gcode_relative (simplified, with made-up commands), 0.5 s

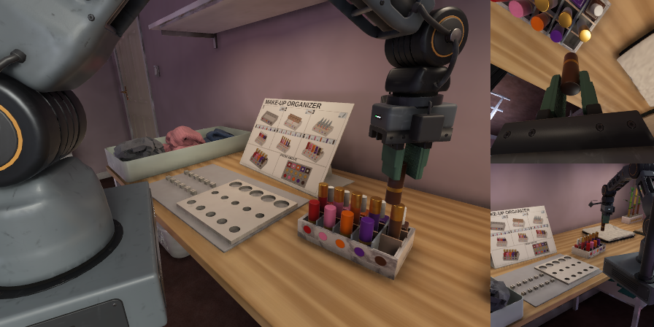R 567 -92 204, 0 0 -100, 93 -37 0, 23. Base. Camera 196 -352 358, 34 88 -33, 93 -38 -5

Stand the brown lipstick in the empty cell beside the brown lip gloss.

G91 G1 X1.0 Y-0.8 Z-5.1 A0.0 B0.0 C0.0 S0.0
